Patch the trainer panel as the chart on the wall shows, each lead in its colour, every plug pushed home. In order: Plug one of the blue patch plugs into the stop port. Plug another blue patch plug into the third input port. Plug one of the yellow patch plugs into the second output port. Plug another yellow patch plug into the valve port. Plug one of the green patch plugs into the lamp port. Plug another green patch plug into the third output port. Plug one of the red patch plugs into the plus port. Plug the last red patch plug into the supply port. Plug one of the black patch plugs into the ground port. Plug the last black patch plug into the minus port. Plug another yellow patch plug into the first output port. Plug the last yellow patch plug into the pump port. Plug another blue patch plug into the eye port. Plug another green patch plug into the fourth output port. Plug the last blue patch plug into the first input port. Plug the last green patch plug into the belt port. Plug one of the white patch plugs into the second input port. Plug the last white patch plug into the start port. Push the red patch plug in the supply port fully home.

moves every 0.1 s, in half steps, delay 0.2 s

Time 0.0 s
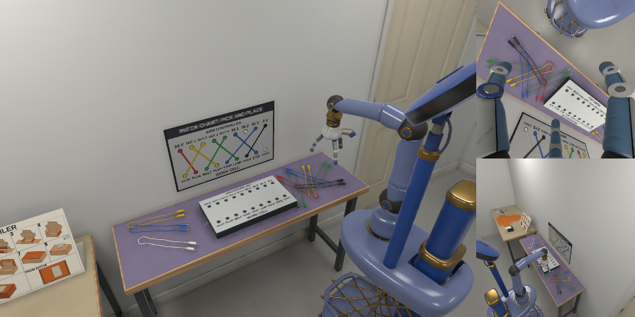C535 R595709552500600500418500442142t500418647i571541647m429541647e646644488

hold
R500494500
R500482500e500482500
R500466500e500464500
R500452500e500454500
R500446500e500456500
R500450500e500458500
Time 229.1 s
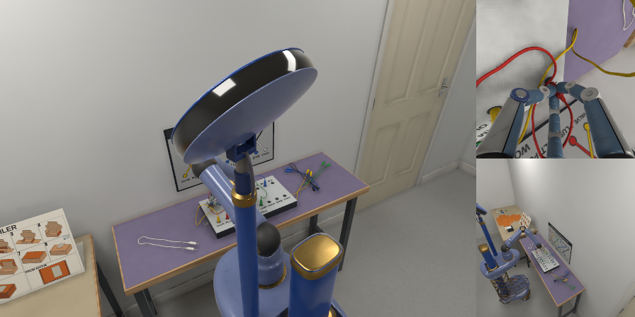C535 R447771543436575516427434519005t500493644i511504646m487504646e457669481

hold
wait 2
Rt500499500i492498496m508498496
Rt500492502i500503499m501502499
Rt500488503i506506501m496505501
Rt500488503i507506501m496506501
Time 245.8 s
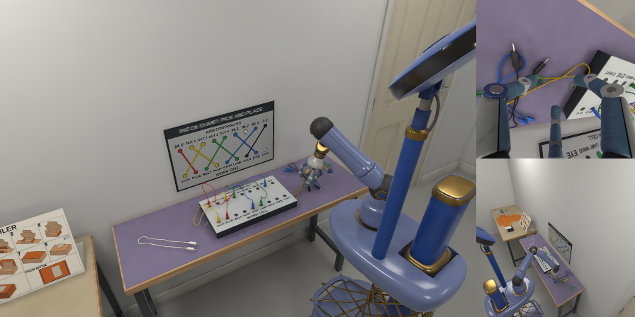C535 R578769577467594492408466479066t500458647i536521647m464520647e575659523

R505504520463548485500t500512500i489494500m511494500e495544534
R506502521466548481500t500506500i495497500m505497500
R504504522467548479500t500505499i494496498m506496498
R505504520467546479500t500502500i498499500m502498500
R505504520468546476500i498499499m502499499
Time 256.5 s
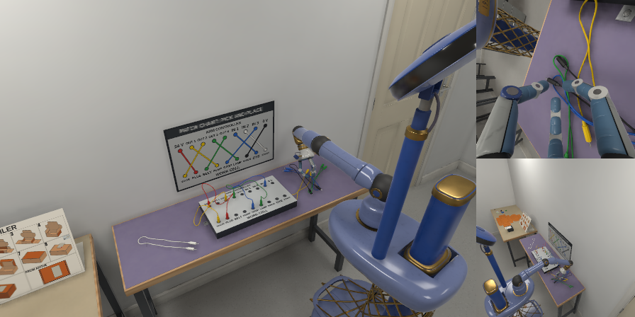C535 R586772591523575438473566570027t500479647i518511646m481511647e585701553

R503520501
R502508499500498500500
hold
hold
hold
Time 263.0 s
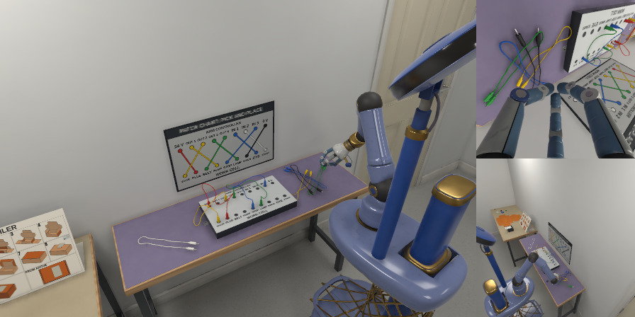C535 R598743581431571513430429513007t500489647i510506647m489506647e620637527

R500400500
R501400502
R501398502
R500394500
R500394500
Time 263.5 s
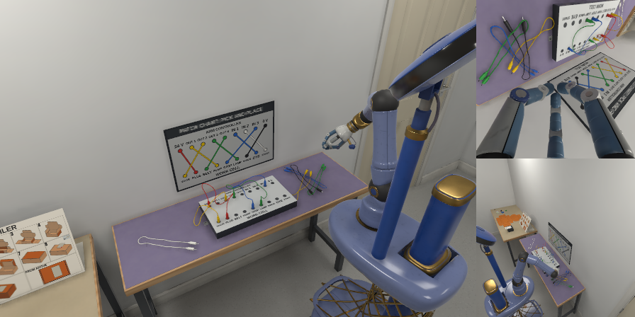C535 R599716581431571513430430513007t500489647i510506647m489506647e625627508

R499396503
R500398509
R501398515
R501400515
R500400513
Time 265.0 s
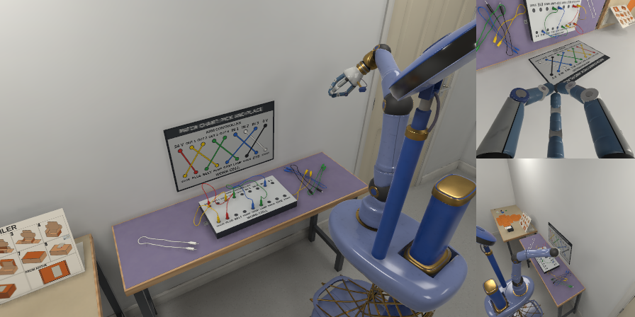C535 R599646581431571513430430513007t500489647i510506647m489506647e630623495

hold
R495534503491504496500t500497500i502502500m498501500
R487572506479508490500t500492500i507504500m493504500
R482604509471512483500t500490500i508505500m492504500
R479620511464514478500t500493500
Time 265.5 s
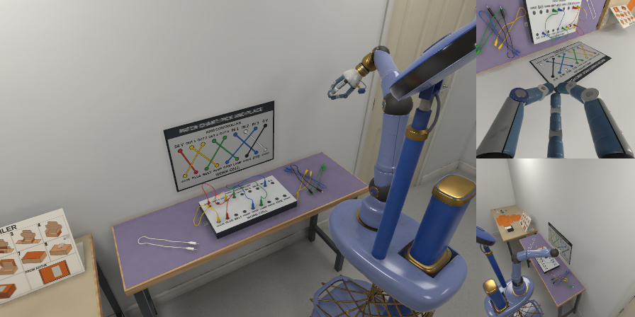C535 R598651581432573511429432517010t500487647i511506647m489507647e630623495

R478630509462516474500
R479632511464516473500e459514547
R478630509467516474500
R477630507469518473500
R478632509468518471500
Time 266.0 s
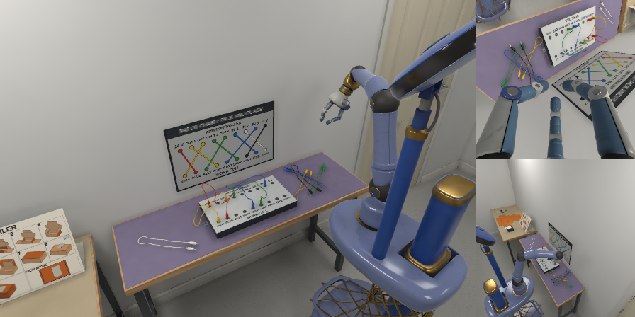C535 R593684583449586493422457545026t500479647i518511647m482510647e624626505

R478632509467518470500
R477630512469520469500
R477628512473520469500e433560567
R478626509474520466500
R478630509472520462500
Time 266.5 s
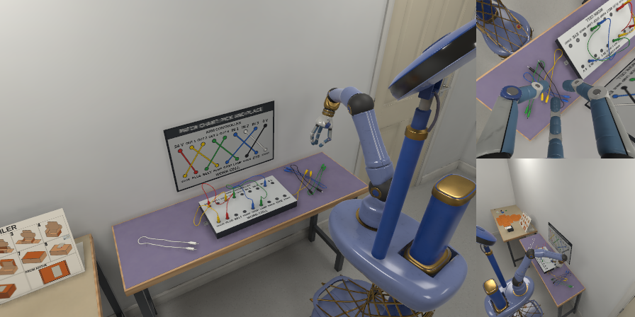C535 R587719585470592473425494565027t500479647i519511647m481510647e610635522

R476630510471522461500
R476632510472522458500
R478626509472524454500
R479616508474524453500e453648557
R480602505476522452500
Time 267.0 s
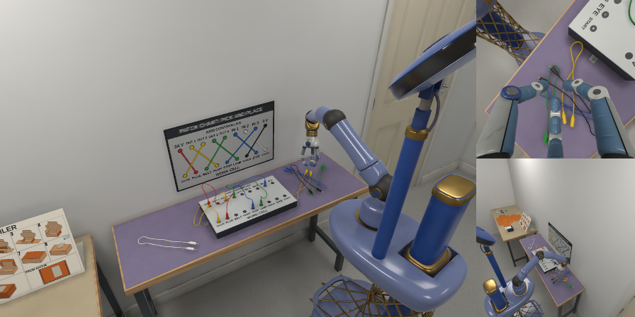C535 R582753586496588452444538574027t500479647i519511647m481510647e592660541

R483586502479518454500
R490566498486514467500
R496546497492508479500
R498522496496504491500
hold
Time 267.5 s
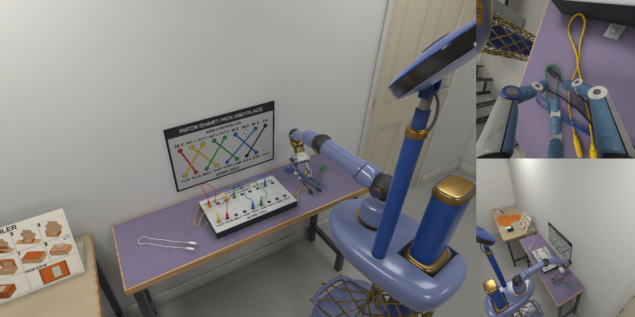C535 R579774587518575436475566571027t500479647i519511647m481510647e586698553

R500500500
hold
hold
R511506477500498500500
R522514451503496501500
R523522444503494501500
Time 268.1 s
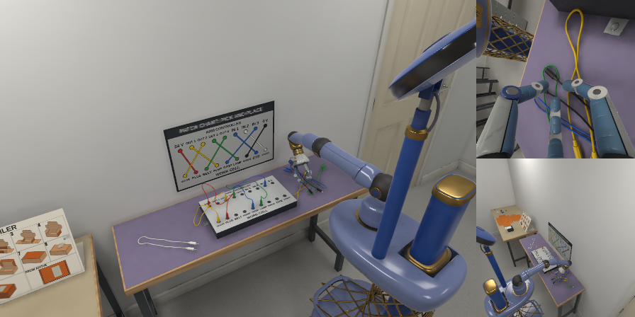C535 R579777586519573434479568570027t500479647i519511647m481510647e587703554

R519528453
R512532471500496500500
R507526483
R503516492
hold
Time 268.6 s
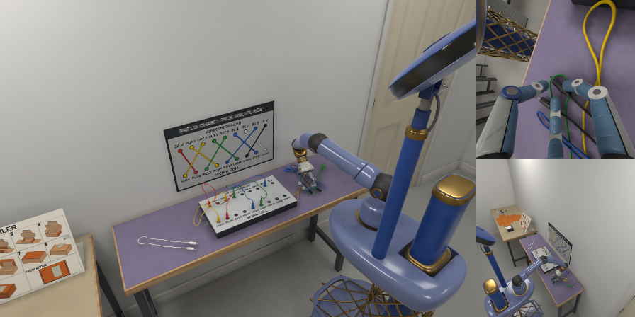C535 R584784575521574436476567570027t500479647i519511647m481510647e580693548

Rm500502500
hold
Ri501502502
Rm501503500
Ri501503503
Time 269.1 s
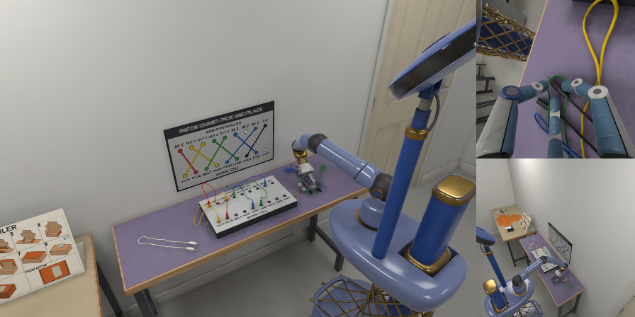C535 R584785575521574436476567570026t500479647i518509645m481509647e580693548

hold
Ri502503503
Rm500503500
hold
Rm500503500
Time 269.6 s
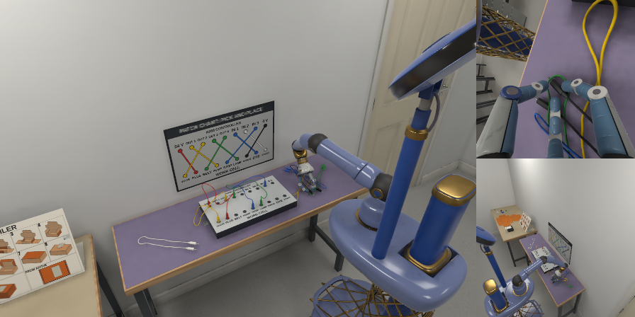C535 R583785575521574436476567570025t500479647i518510646m482510646e580693548

Ri503504503m500503500
hold
hold
Rm500503501
Ri503504503
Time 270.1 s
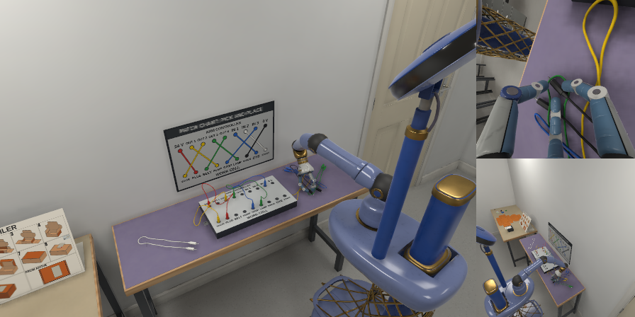C535 R584785575520574436476567570026t500479647i518510646m482511646e580693548

hold
Rt500503500i499501502m502500501
R503508492t500505500i496499501m506496501
R501508488t500505500i496498500m504497500
R503510487t500505500i501501500m505497500
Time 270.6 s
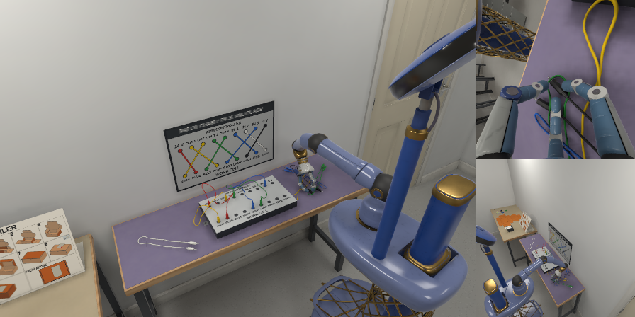C535 R584785575520574436476567570025t500479647i518510646m482511646e580693548

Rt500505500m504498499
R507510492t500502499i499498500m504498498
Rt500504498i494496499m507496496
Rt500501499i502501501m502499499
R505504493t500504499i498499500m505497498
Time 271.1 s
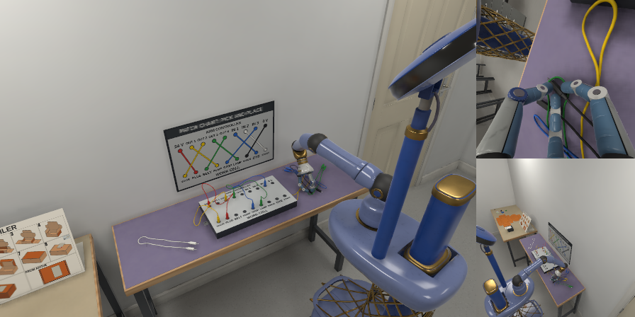C535 R583785575520575437475567570014t500487646i516509644m488507646e580693548

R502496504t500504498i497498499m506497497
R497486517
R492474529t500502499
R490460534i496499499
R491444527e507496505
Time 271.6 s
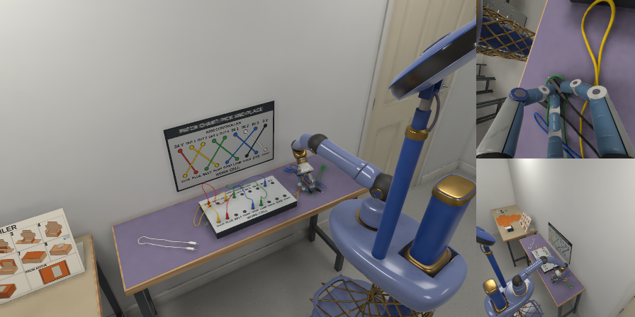C535 R583785575521574436476567570008t500491644i516508644m491503645e580694548

R495438516t500501500m503499499
R496460506t500497503i503502503m497502503
R499484503i501501503
Rt500497502m497502502
Ri498499501
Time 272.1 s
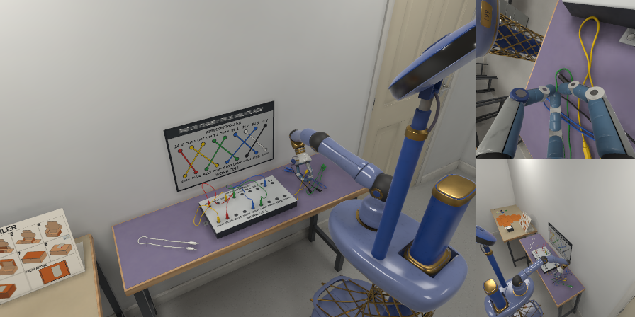C535 R581772582521574436476567570005t500491645i513507644m493504645e582692549

Ri496498500
hold
R501502497
Ri499499500
hold
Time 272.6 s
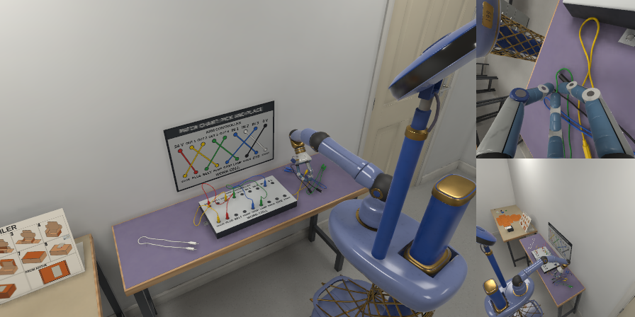C535 R581772582521574436476567570008t500488647i511507646m490506647e582692549

hold
R498520514t500496500i503502500m497502500
R496536524t500491500i508504500m492505500
R498530519t500491500i508504500
R498512505i506503500
hold
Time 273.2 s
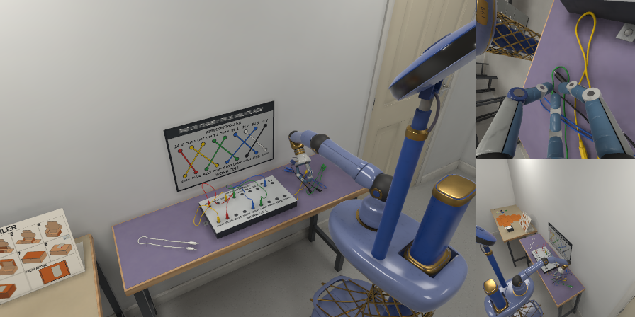C535 R581776584522574436476568570014t500485647i513507646m487507646e584698552

hold
hold
hold
R507506483500502500500
R514514466500506500500
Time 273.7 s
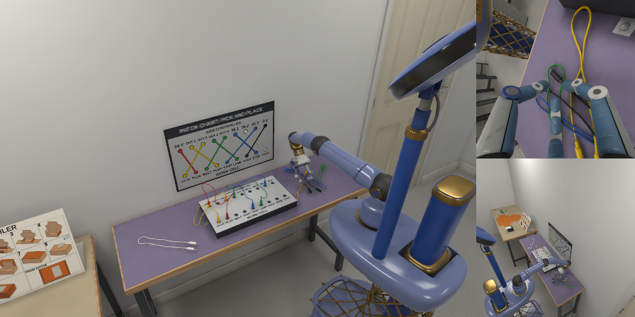C535 R580777585521574436476568570026t500479647i518510646m482510647e585699552

R514524462499506498500
R511532468499506498500
R508534480
R504528489
R502516495
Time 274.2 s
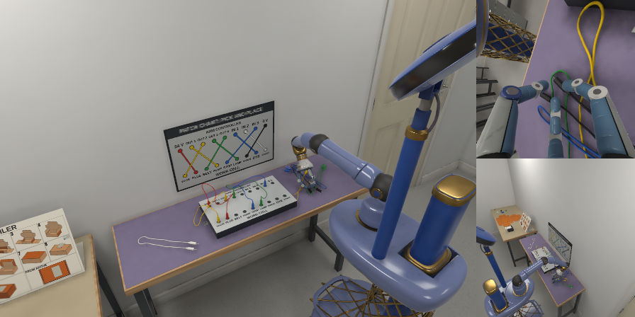C535 R583782578519573435479568570026t500479647i519510646m482511647e582695550

hold
Ri501503502
Rm500502501
Ri501504503m500503501
hold
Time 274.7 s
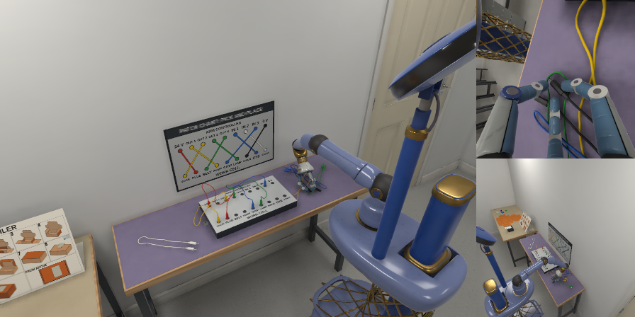C535 R583785577518574435480568571025t500479647i518508645m482509646e582696550

hold
R501508493t500505500i497500501m504499500
R500508491i496500501
R500510491t500505500i497499501m505499500
R503512492t500505500i502502501m505499500
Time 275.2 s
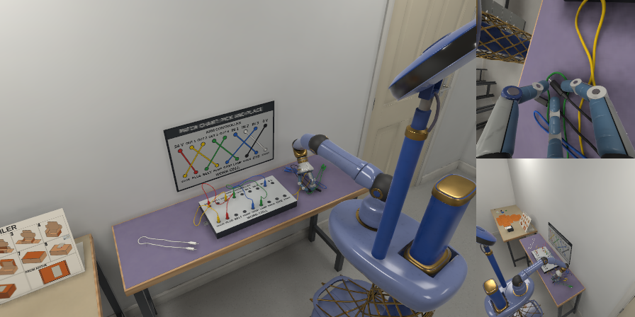C535 R583785577518574435479567571022t500481647i517508646m482508647e582696550

R505512493t500505500m505499500
R505512493t500502500i502502501m503500500
Rt500503498i496500500m505499498
Rt500505497i493498499m507498496
Rm507499497
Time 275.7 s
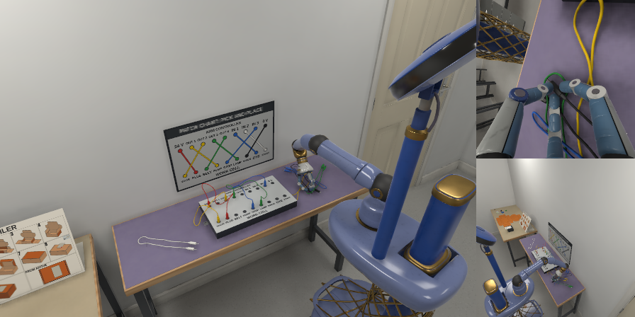C535 R582786577518574435479567571013t500487647i516507644m487505646e582696550

Ri493498499m506499497
hold
hold
R507506492
R507502492
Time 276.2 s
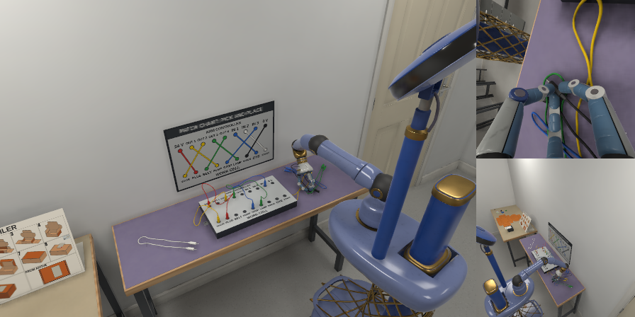C535 R582786577518574435479567571009t500490645i514506644m489504645e582696550

R505498493
R504494496
R502488504
R497482513
R494474519
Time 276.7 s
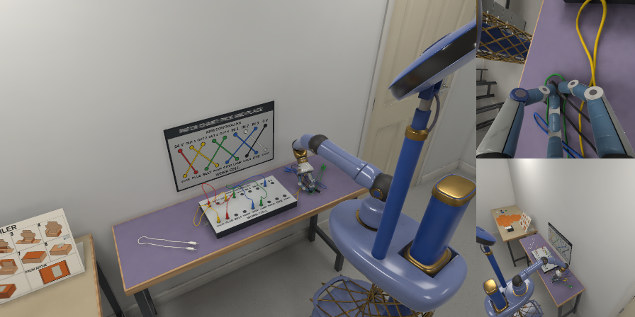C535 R583785576518574435480568571006t500492644i513506645m490504644e581696549

R495466521
R494450519
R495442516
R498460510
R499484503
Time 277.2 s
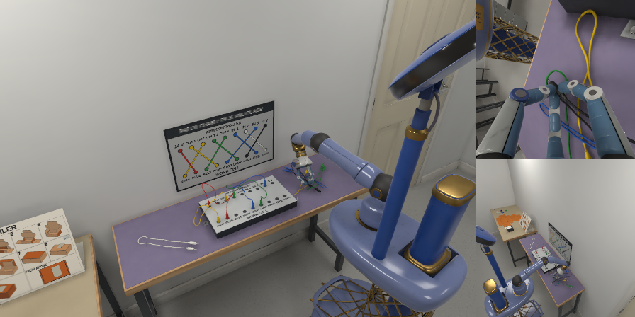C535 R581776581519574435480568571006t500492644i513506645m490504644e583694550

hold
hold
hold
R507484510513494522500e498448483
R512468519531488545500
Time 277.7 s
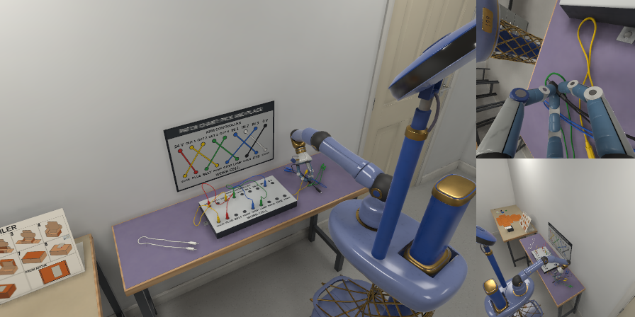C535 R581772582519573435480568571006t500492644i513506645m490504644e584692550

R514464520540484554500
R512472519542480553500
R510478520546478551500
R511480517547480548500
R512484514547480546500e557420471
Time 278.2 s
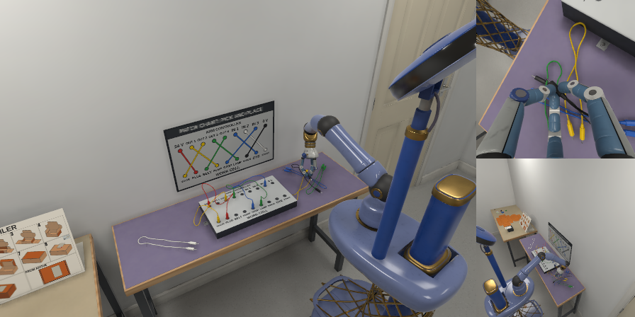C535 R583767587492591460449531580006t500492644i513506645m490503644e588669544

R512486514548480543500e562434476
R511486513550480542500e572444482
R510486511554480540500
R510484511557480538500
R510482511558482536500
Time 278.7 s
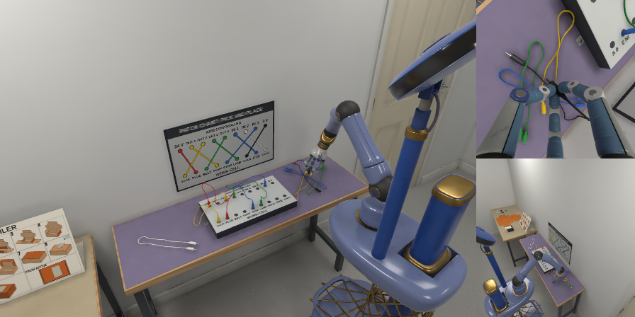C535 R584763592458591496434472570006t500492644i513506645m490503644e604649537

R511476513557484534500
R509468513555486530500e556496505
R508444516545490522500t500501500m503499499
R505420515530494514500
R504402512513496509500t500496502i502501503m497502503
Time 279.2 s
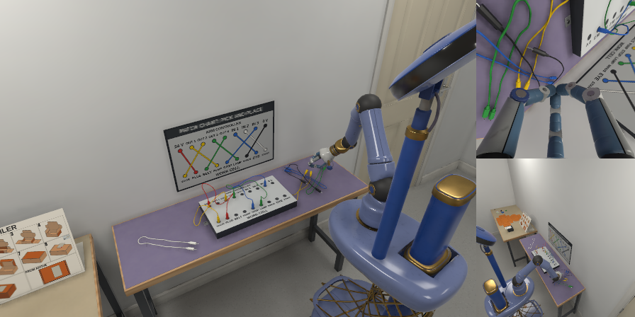C535 R586756595433568529441427535001t500492644i509504643m493504643e624643537

R502396508504498504500t500498501i502502502m498501501
R501394506t500497502i503502503m498502502
R499394503t500499501i501501501m499501501
R501394502t500503499i496498498m504498498
R501394502t500501500i499500500m499500500
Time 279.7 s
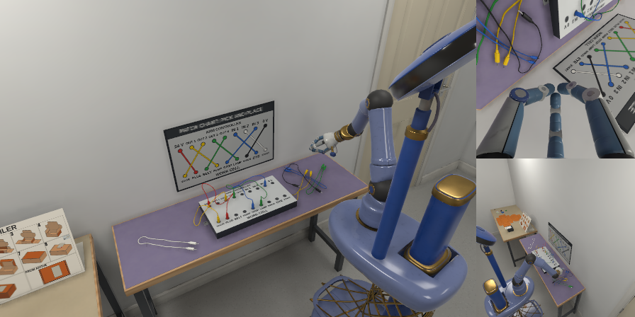C535 R587729598429562534444421526007t500489646i511506646m491505645e627633523

R499394503t500499501i500500501m499500501
R498396501
R500400500
R501406502t500499500
R501422502
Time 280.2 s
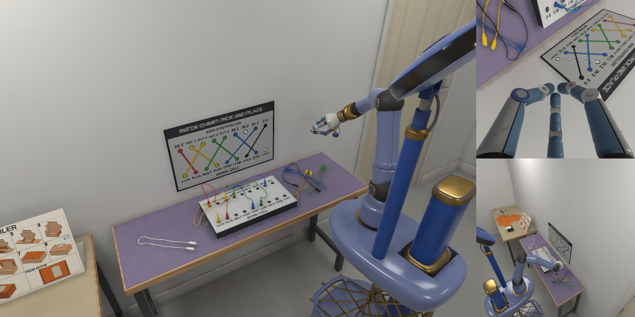C535 R587702598429562534444421526007t500489647i510506647m490506646e629626506

R500440500
R498452501
R498458501
R498464501
R500468500
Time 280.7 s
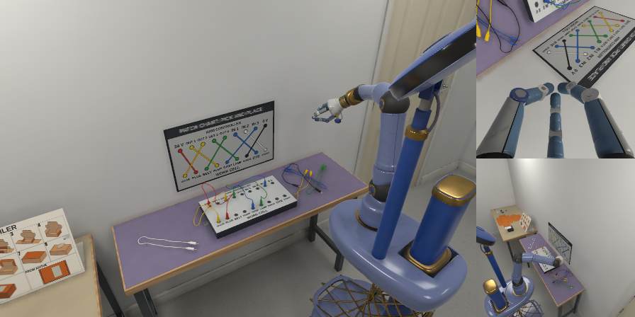C535 R587684598429562534444421526008t500488647i511506647m490506647e630624499

R500472500
R500472500
R500472500
R500470500
R500470500
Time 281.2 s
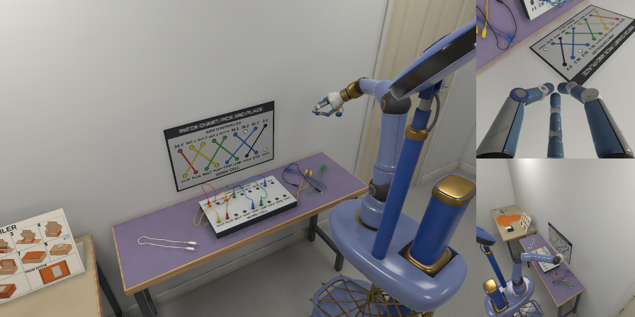C535 R587676598429562533444421526008t500488647i511506647m490506647e630624497

R500466500
R500454500
R500440500
R500422500
R500410500
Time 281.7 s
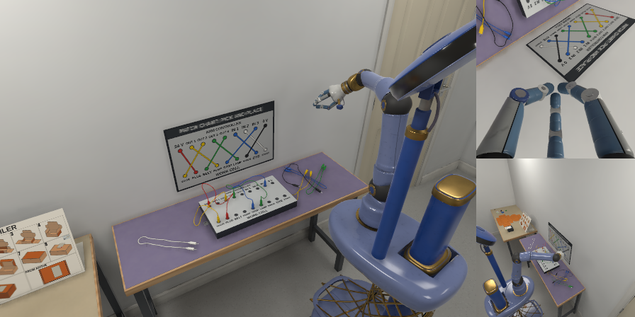C535 R587666598429562533444421526008t500488647i511506647m490506647e630624496

R500418500
R500438500
R501468502
R499490503
R498498501
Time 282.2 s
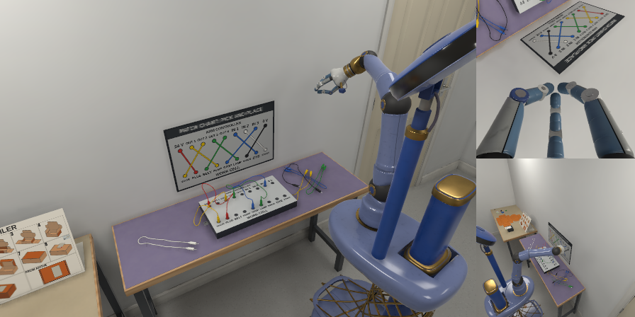C535 R587647598429562533444421526008t500488647i511506647m490506647e630624497

hold
hold
hold
hold
B506499501
B516498501
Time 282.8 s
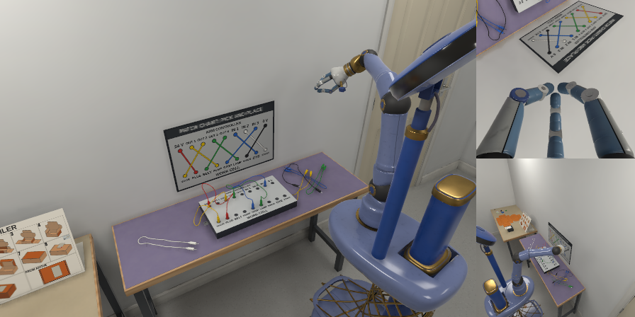C535 R587646598429561533444421526008t500488647i511506647m490506647e630624498

B526498502
B533497503
B536497503
B533497503
B527498503
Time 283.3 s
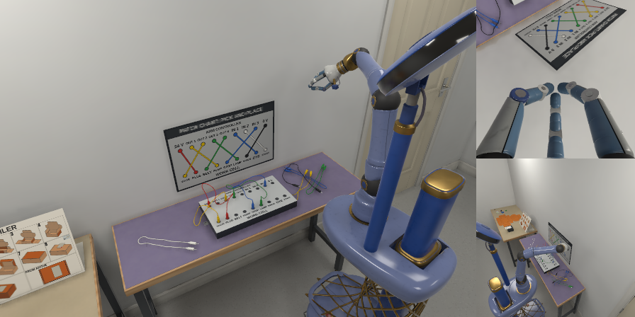C535 R580646608428561533444421526008t500488647i511506647m490506647e625624506

B517499502
hold
hold
hold
hold
